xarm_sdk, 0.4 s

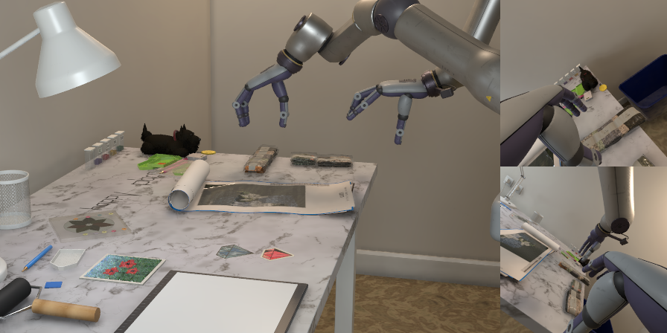R 530 18 851, 37 25 -90, 74 50 44, 106, tips 16 -12 136, 28 115 137, 5 116 138, -18 116 134. L 752 170 854, 0 0 -100, -85 -53 0, 76, tips 17 -5 137, 27 -97 138, 6 -98 138, -16 -98 134. Camera -645 1591 1284, 69 -68 -26, -70 -71 0
right.set_servo_cartesian([530.1, 18.0, 851.0, 153.6, -0.2, 124.0])
right.set_gripper_position(850)
right.move_thumb(16.4, -12.2, 135.7)
right.move_index(28.4, 114.8, 137.3)
right.move_middle(5.5, 115.8, 137.8)
right.move_ring(-17.6, 115.8, 133.9)
left.set_servo_cartesian([752.3, 169.9, 854.1, 179.8, 0.0, -57.9])
left.set_gripper_position(613)
left.move_thumb(16.5, -5.1, 136.8)
left.move_index(26.7, -97.3, 138.0)
left.move_middle(5.5, -98.2, 137.9)
left.move_ring(-16.0, -98.4, 133.9)

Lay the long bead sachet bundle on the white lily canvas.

right.set_servo_cartesian([530.0, 18.1, 851.1, 153.6, -0.2, 124.0])
right.move_index(28.4, 114.7, 137.3)
right.move_middle(5.5, 115.7, 137.9)
left.set_servo_cartesian([772.7, 153.6, 822.4, 180.1, -0.2, -57.3])
left.set_gripper_position(620)
left.move_thumb(16.7, -4.8, 136.8)
left.move_index(26.6, -97.9, 137.5)
left.move_middle(5.5, -97.8, 137.9)
left.move_ring(-16.4, -98.6, 133.9)
